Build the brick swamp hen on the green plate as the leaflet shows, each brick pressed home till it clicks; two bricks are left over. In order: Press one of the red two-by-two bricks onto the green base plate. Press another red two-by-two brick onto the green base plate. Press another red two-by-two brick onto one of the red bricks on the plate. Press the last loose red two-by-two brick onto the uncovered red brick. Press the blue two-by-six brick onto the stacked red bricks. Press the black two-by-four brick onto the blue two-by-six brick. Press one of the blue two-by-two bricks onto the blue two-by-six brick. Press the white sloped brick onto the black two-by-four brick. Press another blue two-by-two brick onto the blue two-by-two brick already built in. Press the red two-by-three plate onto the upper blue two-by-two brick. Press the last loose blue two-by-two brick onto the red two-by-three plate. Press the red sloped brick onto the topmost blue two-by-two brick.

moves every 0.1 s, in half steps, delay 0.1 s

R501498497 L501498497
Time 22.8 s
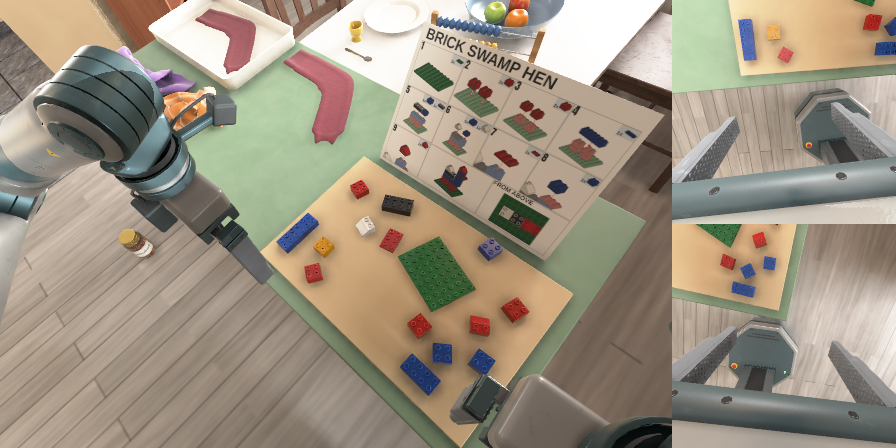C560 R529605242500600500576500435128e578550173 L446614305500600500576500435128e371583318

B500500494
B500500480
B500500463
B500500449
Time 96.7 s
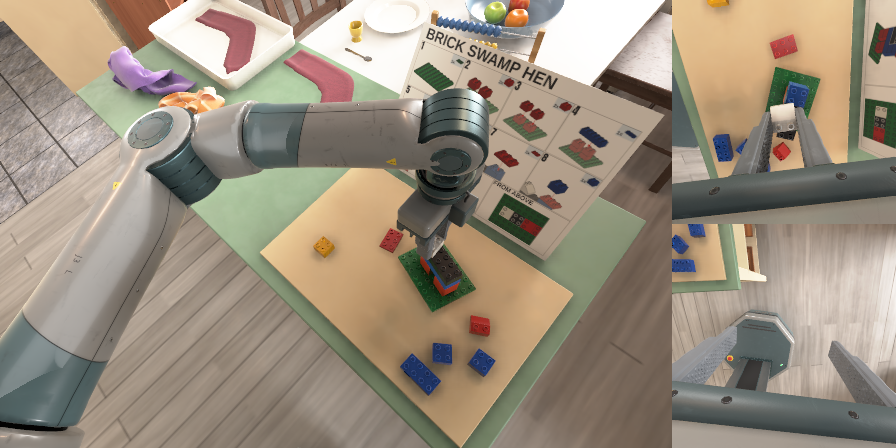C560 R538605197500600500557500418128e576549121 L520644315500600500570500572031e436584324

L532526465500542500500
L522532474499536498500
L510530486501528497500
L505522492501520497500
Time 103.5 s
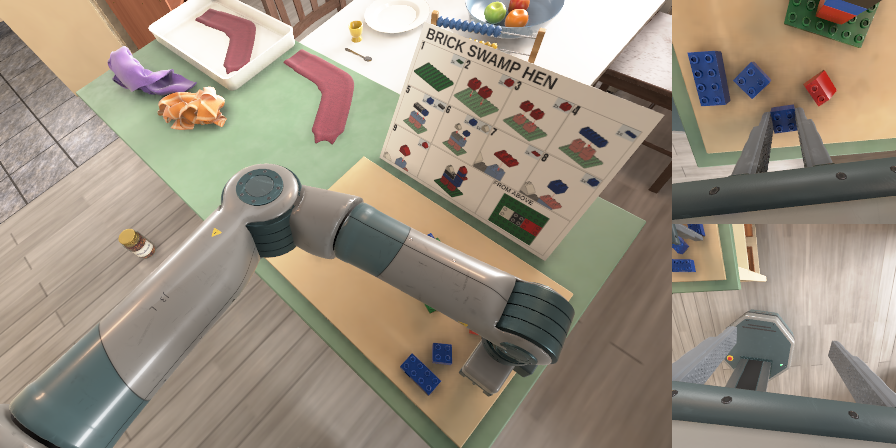C560 R539605196500600500557500418128e576549121 L537674274500600500566500575031e460600312

L499496498500500500490
L499498498500500500490
hold
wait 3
L498482501
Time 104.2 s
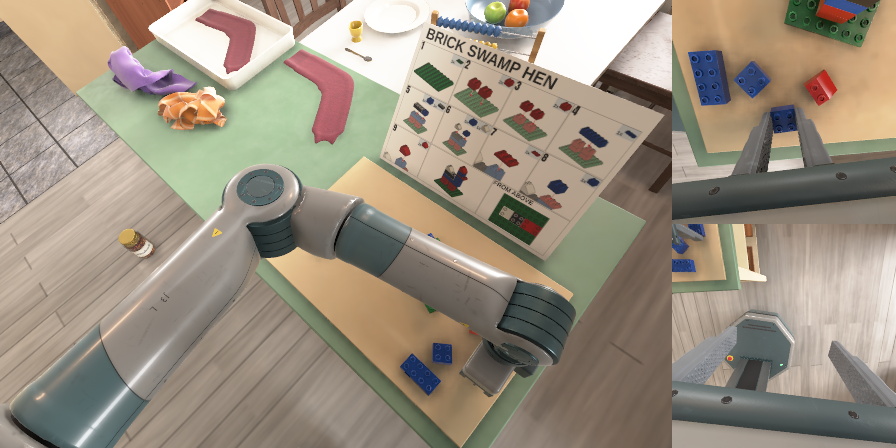C560 R539605196500600500557500418128e576549121 L537674274500600500566500575031e461600311

L497466502
L495438510500504500500
L489420524500508500500
L482410547500514500500
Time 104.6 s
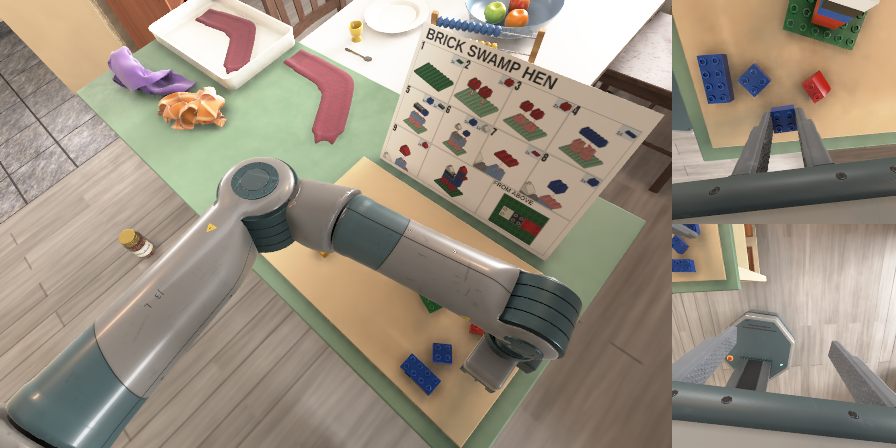C560 R539605196500600500557500418128e576549121 L536667275500600500567500574031e460598312

L475412565500518500500
L469418581500520500500
L467424590500520500500
L465430594501520502500
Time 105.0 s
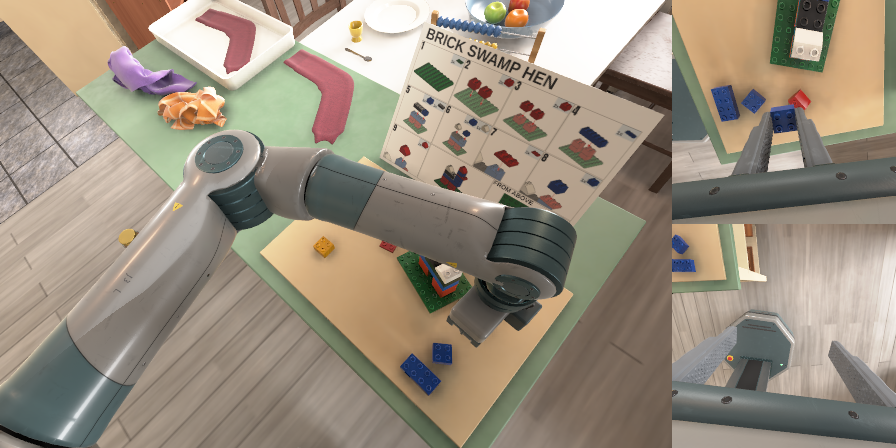C560 R539605196500600500557500418128e576549121 L532651287500600500575500566031e454589317

L466434595501518502500
L463446599501518502500
L463458602500520500500
L462484605500520500500
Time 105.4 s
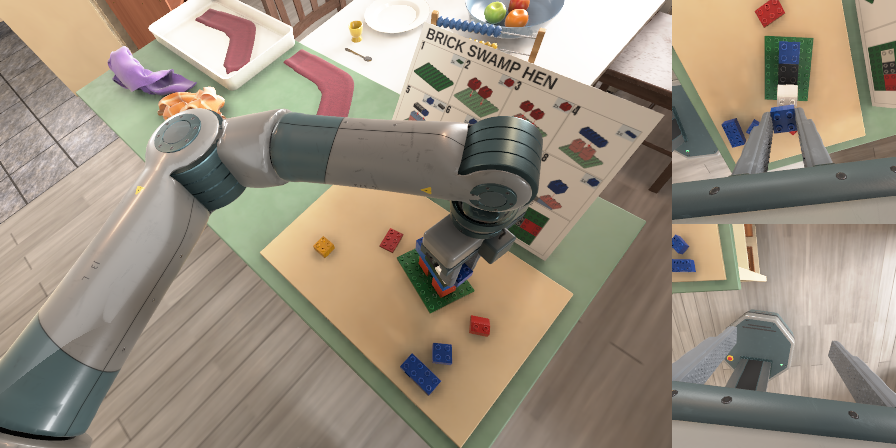C560 R539605196500600500557500418128e576549121 L526640305500600500582500557031e444583321

L463508599502520499500
L472538575503516501500
L482556547503514501500
L491554520500510500500
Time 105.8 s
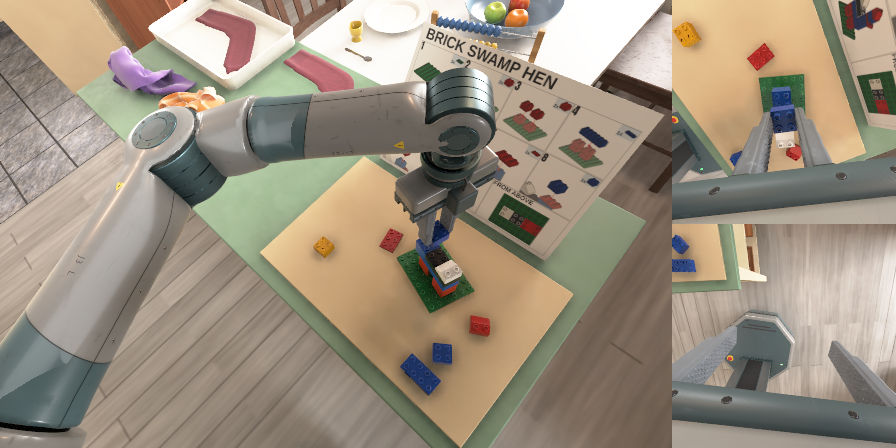C560 R538605197500600500557500418128e576549121 L520643322500600500589500547031e436584323

L497540507502508499500
L497520499
L498508497
hold
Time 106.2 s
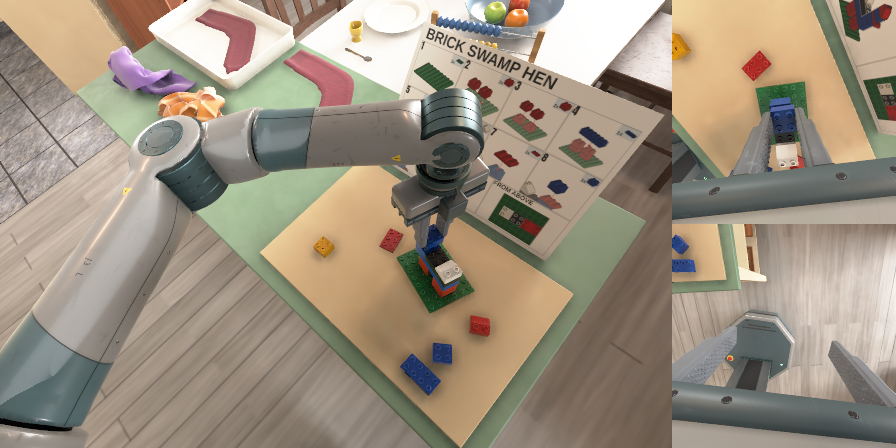C560 R538605197500600500557500418128e576549121 L520650324500600500591500542031e435588324

L499498498
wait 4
L500496496
hold
hold
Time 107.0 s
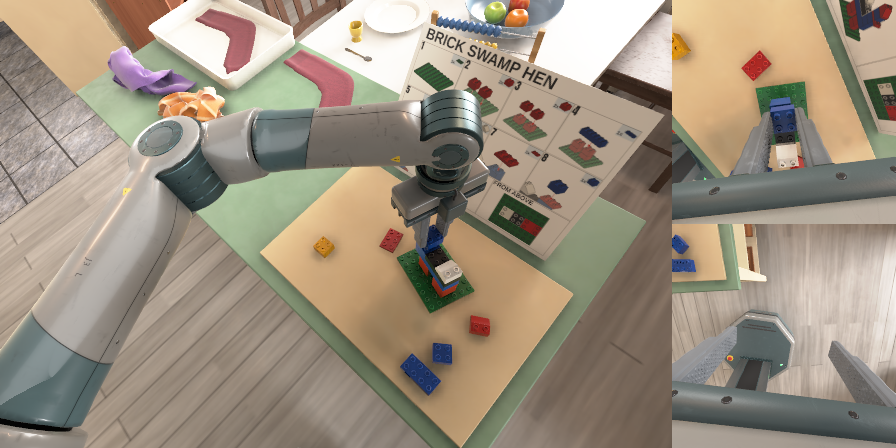C560 R538605197500600500557500418128e576549121 L520650323500600500590500543031e435588324

hold
L495498496500502500500
L492498495
L492500495
L495504496
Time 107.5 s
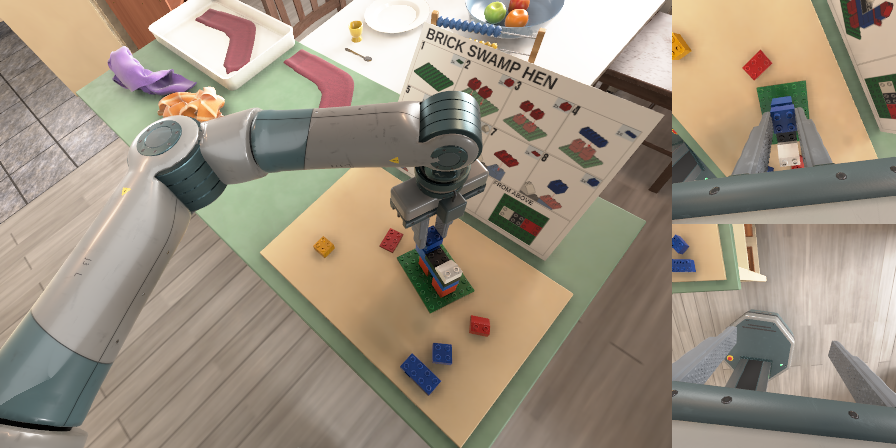C560 R538605197500600500557500418128e576549121 L519650323500600500591500542031e434588324

L498506497
L499508498
L499508498e506498498
L499508498
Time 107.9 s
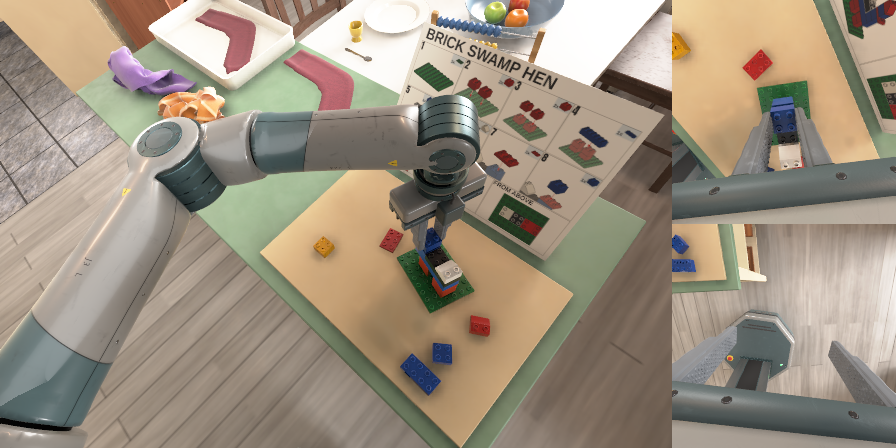C560 R538605197500600500557500418128e576549121 L519652323500600500591500542031e434588324

L499510498
L499514498
L499518498
L499520498
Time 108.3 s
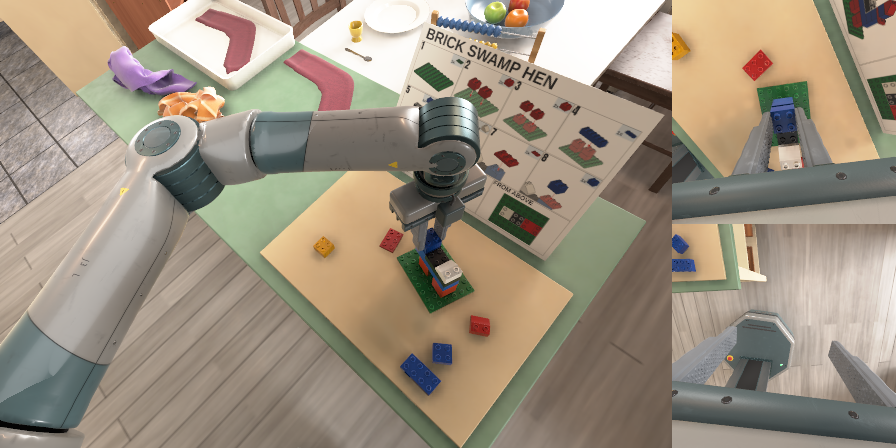C560 R538604196500600500557500418128e576549121 L519652323500600501591500542031e434587324

L499514498
L499504498
L499498498
hold
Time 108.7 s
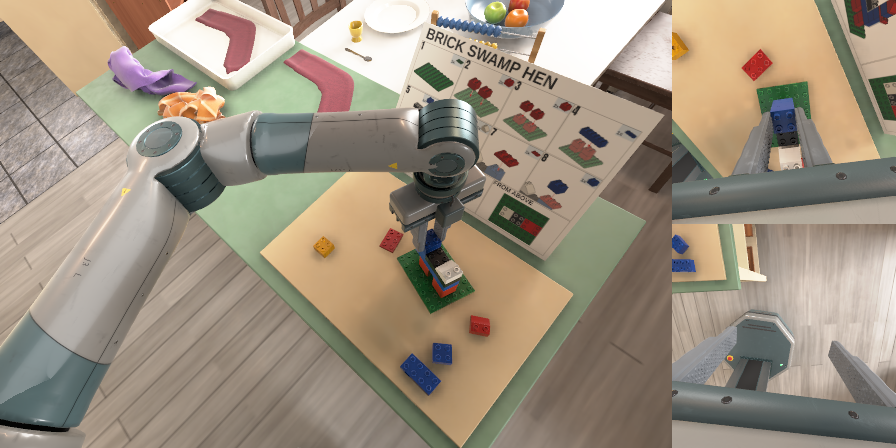C560 R538605197500600500557500418128e576549121 L519653323500600500591500542031e434588324

hold
L499498498500500500514
hold
hold
hold
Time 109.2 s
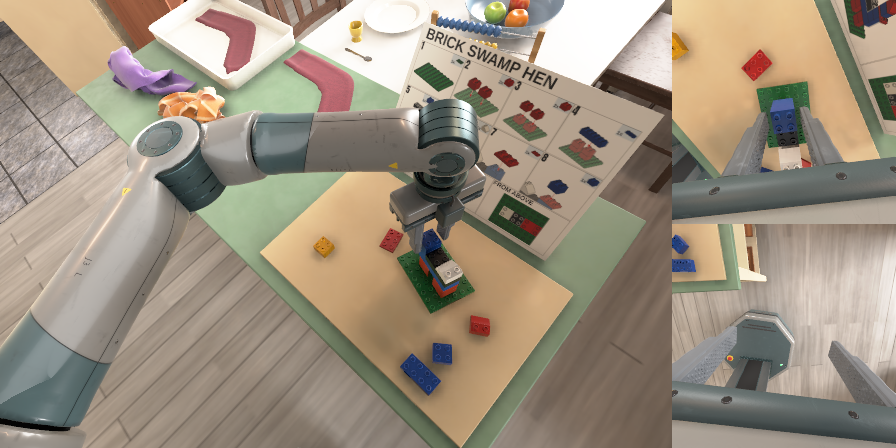C560 R538605196500600500557500418128e576549121 L519653323500600500591500542045e434588324

L498488497
L496472498
L494456502500508500500
L487444506500520500500
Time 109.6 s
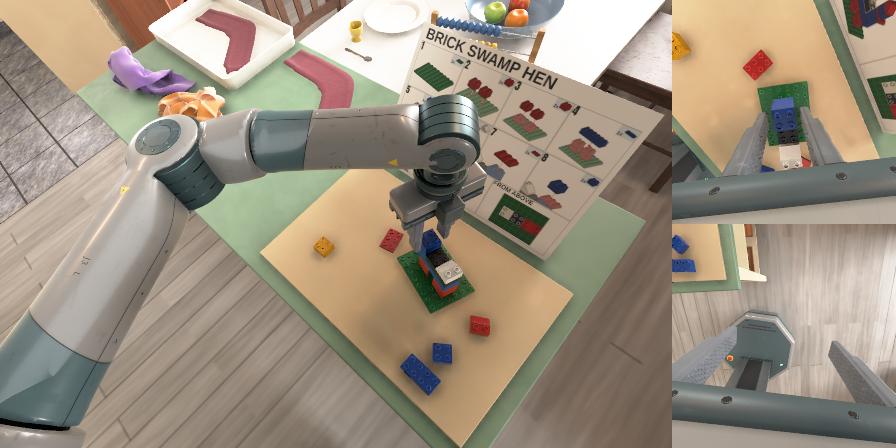C560 R538605197500600500557500418128e576549121 L519650323500600500591500541045e434587324

L476446515500532500500
L461458525500540500500
L450476534500544500500
L445494537500546500500
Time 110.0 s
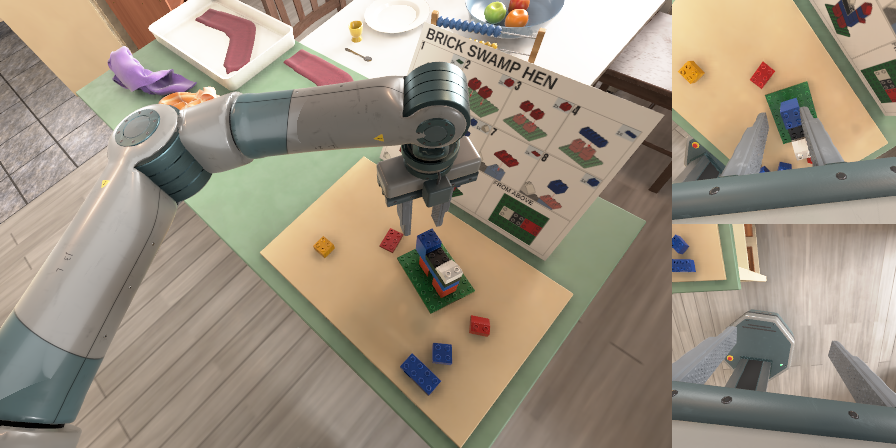C560 R539605196500600500557500418128e576549121 L514642326500600500597500522045e430583325

L449514535500546500500
L455534531500546500500
L465550522500546500500
L475560516501544502500
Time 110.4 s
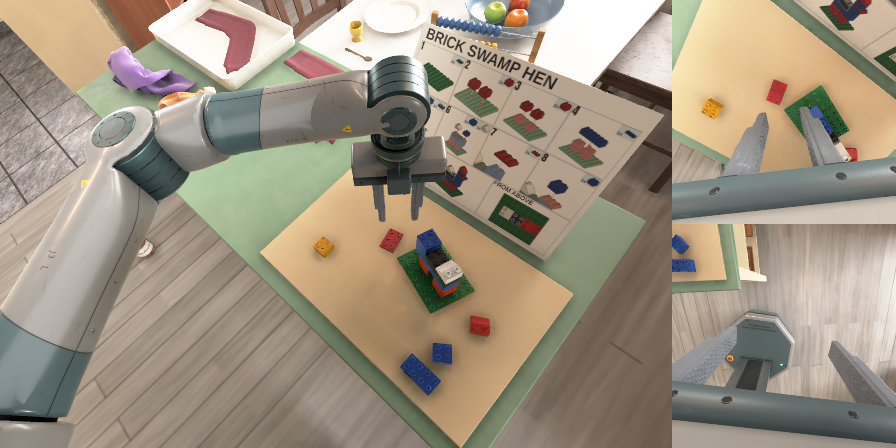C560 R538604197500600500557500418128e576549121 L506646333501600500600499493045e421584327

L485564507501544502500
L492566503500544500500
L497564499500544500500
L497558499500538500500
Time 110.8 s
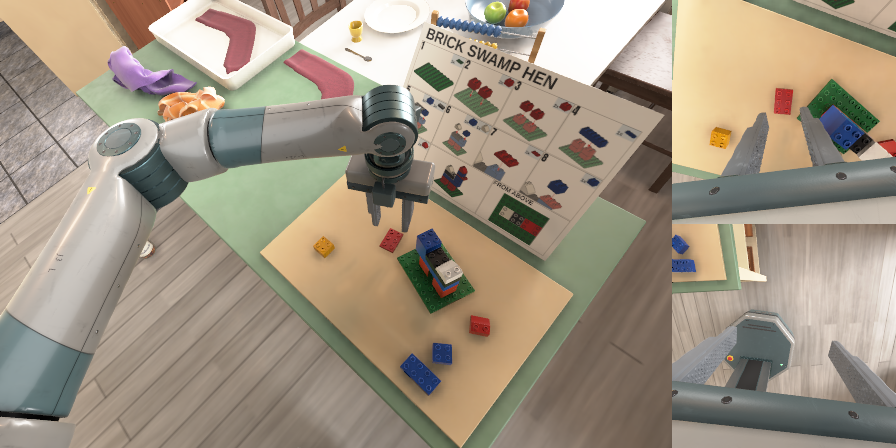C560 R538605197500600500557500418128e576549121 L503658335500600500594500466045e418590327

L498548497500532500500
L499532498502522499500
L501518497502514499500
L501506497
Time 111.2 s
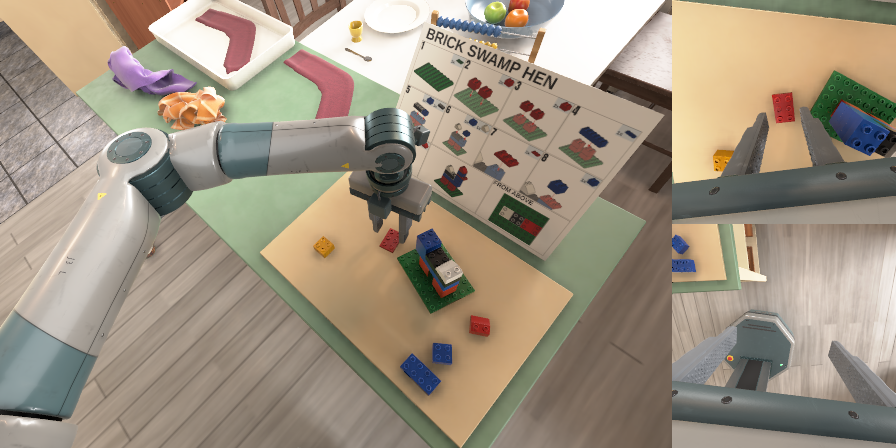C560 R538605197500600500557500418128e576549121 L503666335500600500586500449045e418594327

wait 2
L499498498
hold
L499504498
L498514497
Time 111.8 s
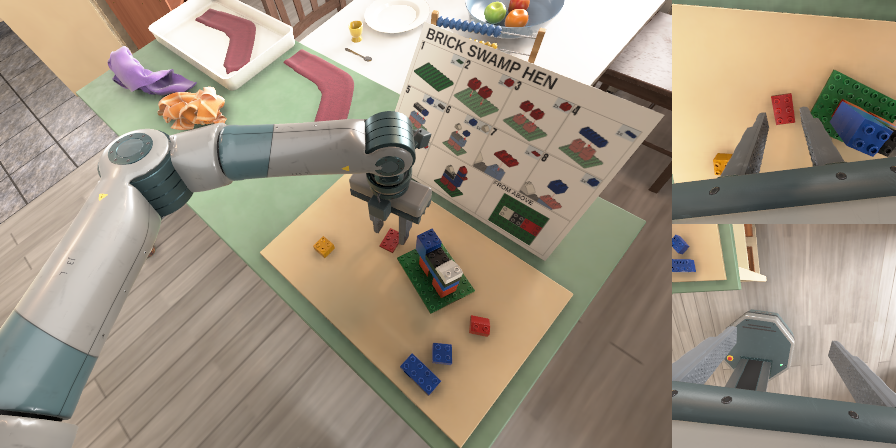C560 R538605197500600500557500418128e576549121 L503667335500600500585500447045e418594327

L496526498
L496534498
L499534498
L499526498
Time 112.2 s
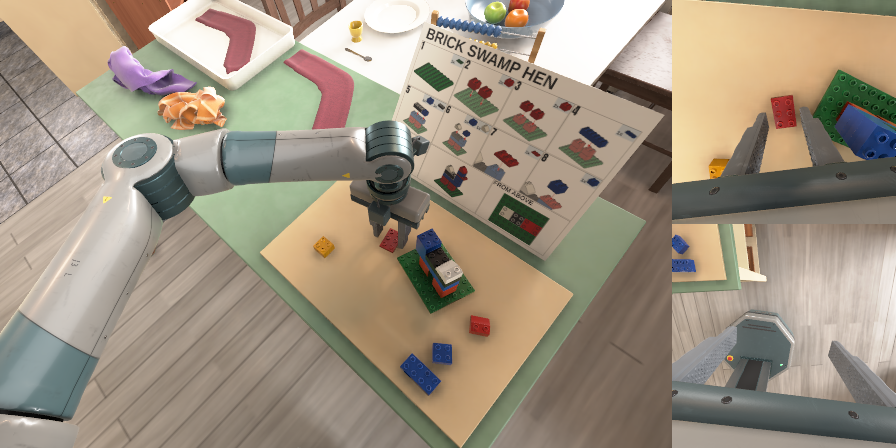C560 R538605197500600500557500418128e576549121 L503672335500600500585500447045e418596326

L499516498
hold
hold
L501498497
